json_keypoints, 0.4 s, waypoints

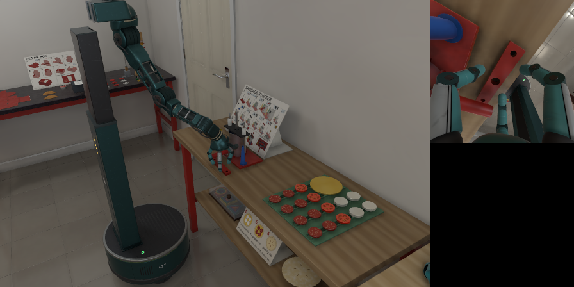R 335 -427 30, 0 0 -100, -100 3 0, 72, tips 0 -44 153, 38 22 153, -38 22 153. Base. Camera -345 -1714 906, 40 79 -46, 88 -48 -5
{"arm": {"points": [335.0, -427.3, 150.0, 381.1, -428.8, 30.0, 289.1, -426.0, 30.0], "thumb": [0.0, -44.4, 152.8], "index": [38.2, 22.1, 152.6], "middle": [-38.5, 22.2, 152.6]}, "base": [0.0, 0.0, 0.000]}

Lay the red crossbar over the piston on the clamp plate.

{"arm": {"points": [335.7, -427.3, 133.3, 381.9, -429.1, 13.3, 289.7, -425.5, 13.3], "thumb": [0.0, -45.1, 152.7], "index": [38.4, 21.9, 152.5], "middle": [-38.4, 22.4, 152.5]}}
